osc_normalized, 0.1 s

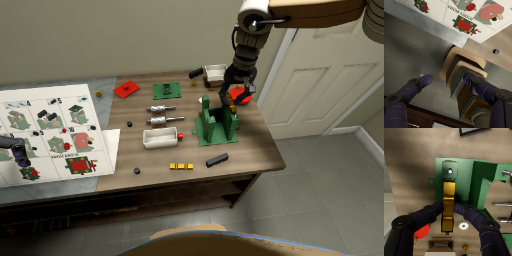R 494 -195 152, 3 2 -100, -1 100 2, 9, tips 0 -13 145, 0 13 146. L 271 335 256, 0 0 -100, 47 -89 0, 45, tips 0 31 146, 0 -31 146. Base. Camera 91 -8 577, 59 -8 -80, -13 -99 0

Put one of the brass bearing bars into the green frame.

[-0.001, -0.003, -0.004, 0.000, 0.000, 0.000, 1.00, 0.000, 0.000, 0.000, 0.000, 0.000, 0.000, 0.000, 0.000, 0.000, 0.000, 0.000, 0.000, 0.27, 0.000, 0.000, 0.000, 0.000, 0.000, 0.000, 0.000, 0.000, 0.000]
